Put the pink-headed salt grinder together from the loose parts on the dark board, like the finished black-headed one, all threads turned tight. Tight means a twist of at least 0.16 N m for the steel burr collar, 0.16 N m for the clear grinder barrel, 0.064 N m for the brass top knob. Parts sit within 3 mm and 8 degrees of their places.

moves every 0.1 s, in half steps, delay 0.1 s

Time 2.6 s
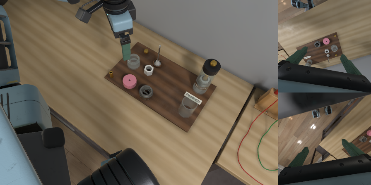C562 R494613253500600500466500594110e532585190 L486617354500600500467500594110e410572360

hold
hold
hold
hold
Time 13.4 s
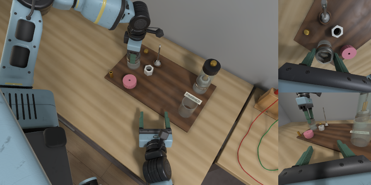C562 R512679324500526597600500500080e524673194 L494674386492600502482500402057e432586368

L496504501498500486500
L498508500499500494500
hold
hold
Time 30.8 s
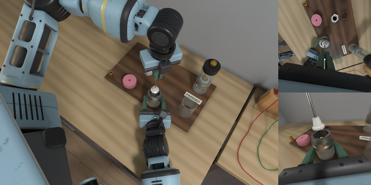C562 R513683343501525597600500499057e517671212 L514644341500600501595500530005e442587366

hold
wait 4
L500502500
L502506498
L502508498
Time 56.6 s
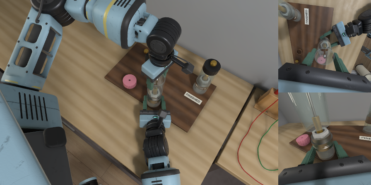C562 R513683343501525597600500499057e517671212 L514651341500600500431500427056e443595369

hold
hold
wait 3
L500502500
L500506498
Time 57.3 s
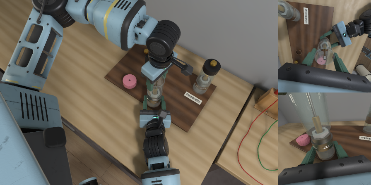C562 R513683343501525597600500499057e517671212 L514652341500600500431500427056e443596369

L500510498
L500510498
L500512500
L500512500
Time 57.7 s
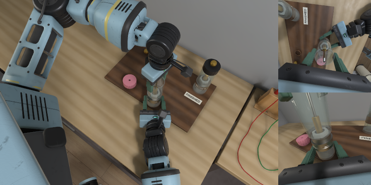C562 R513683343501525597600500499057e517671212 L514654340500600500431500427056e443596369

L500512500
L500510500
L500506500
hold
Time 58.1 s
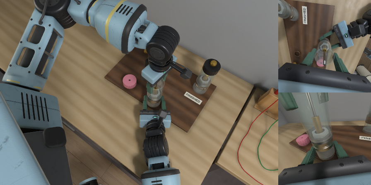C562 R513683343501525597600500499057e517671212 L515657340500600500431500427056e443597369

hold
L500500500500548500500
L500500500500598498500
L500502500500616498500e497514506
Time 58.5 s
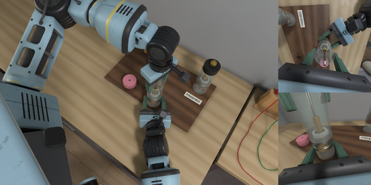C562 R513683343501526597600500499057e517671212 L514657340500600500416500446056e443597369

L500502500500620498500
L500502502500618500500e499518506
L500500502498618500500
L502500502498618498500
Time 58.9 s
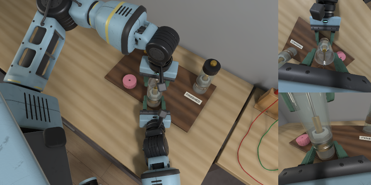C562 R513683343501526597600500499057e517671212 L514657340500600500405499531056e444600370

L502502500500620498500
L502502500500618498500e502510502
L502502500500620498500
L502502500498618500500e504514503
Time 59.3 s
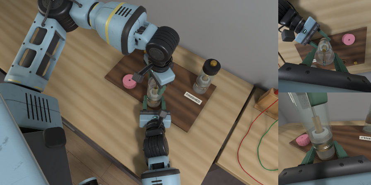C562 R513683343501526597600500499057e517671212 L514657341500600500464499593056e444601371

L502502500498620500500
L502502500498620498500
L502502500498618498500e502512502
L502502498500618500500
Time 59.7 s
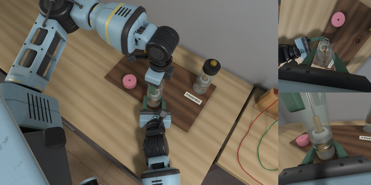C562 R513683343501526597600500499057e517671212 L514657341500600500551500586056e444603371

L504502499500620500500
L502502498498618500500e502512502
L502502498498620500500
L502502498498620498500
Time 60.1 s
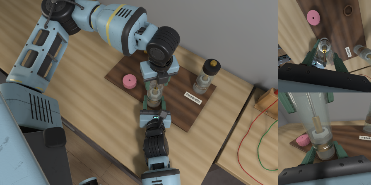C562 R513683343501526597600501499057e517672212 L515657341500600500600500504056e444606372

L500502498498620498500e500508502
L500502498500618500500
L502502498500618500500e502512502
L500502498500618500500
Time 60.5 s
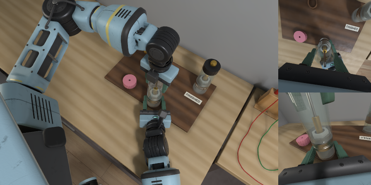C562 R513683343501525597600501499057e517671212 L515658341500600500574500433056e444606372

L500502498498620498500
L500502498498618498500e500510502
L500502498500610500500
L500500498500570500500
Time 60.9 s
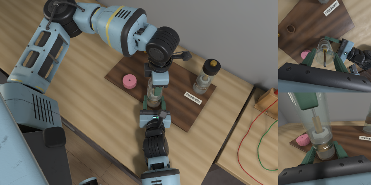C562 R513683343501525597600500499057e517671212 L515658340500600500495500400056e445608372

L500500498500526498500
hold
hold
L502500500500500500511
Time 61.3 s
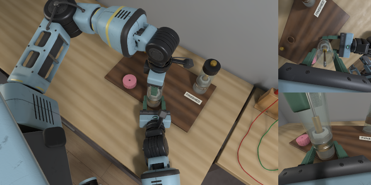C562 R513683343501525597600500499057e517672212 L514658340500600500474500403056e445609372

hold
L500500502
hold
L500500500500492500500
